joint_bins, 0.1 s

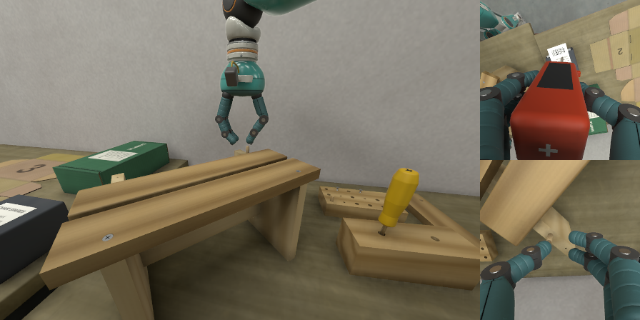R joints 106 20 -87 46 105 -86 -32, 577 -3 973, -2 1 -100, 21 98 0, 19, tips 0 -19 146, 12 18 147, -12 17 147. L joints 112 100 -75 92 -66 114 79, 367 447 1203, -4 -4 -100, 55 84 -5, 34, tips 0 24 143, 12 -28 147, -12 -28 146. Torso joints 478. Base. Head 0 22. Camera 201 0 1069, 93 0 -38, 0 -100 0

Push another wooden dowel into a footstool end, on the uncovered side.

128 127 128 127 128 128 128 39 128 128 128 128 128 128 128 128 128 128 128 128 128 128 128 128 40 128 128 128 128 128 128 128 128 128 128 128 128 128 128 128
